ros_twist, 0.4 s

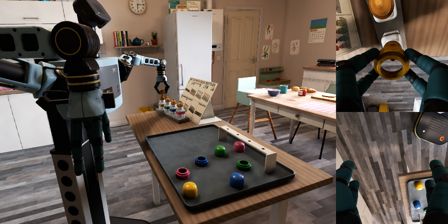R 291 -448 294, 0 0 -100, -34 94 0, 112, tips 19 -66 131, 19 66 131, -19 66 131, -19 -66 131. L 168 756 175, 0 0 -100, -89 -45 0, 37, tips 19 26 131, 19 -27 131, -19 -27 131, -19 27 130. Base. Camera 527 -804 492, -19 94 -29, 98 19 -5

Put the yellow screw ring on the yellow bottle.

right_twist: {linear: {x: 0.000, y: 0.000, z: 0.000}, angular: {x: 0.00, y: 0.00, z: 0.00}}
right_gripper: {position: 0.112}
right_thumb: {thumb_x: 0.000, thumb_y: 0.000, thumb_z: 0.000}
right_index: {index_x: 0.000, index_y: 0.000, index_z: 0.000}
right_middle: {middle_x: 0.000, middle_y: 0.000, middle_z: 0.000}
right_ring: {ring_x: 0.000, ring_y: 0.000, ring_z: 0.000}
left_twist: {linear: {x: -0.002, y: 0.000, z: -0.102}, angular: {x: 0.00, y: 0.00, z: 0.00}}
left_gripper: {position: 0.022}
left_thumb: {thumb_x: 0.000, thumb_y: 0.000, thumb_z: 0.000}
left_index: {index_x: 0.003, index_y: 0.000, index_z: 0.000}
left_middle: {middle_x: 0.003, middle_y: 0.000, middle_z: -0.001}
left_ring: {ring_x: 0.003, ring_y: 0.000, ring_z: 0.000}
cmd_vel: {linear: {x: 0.000, y: 0.000}, angular: {z: 0.000}}
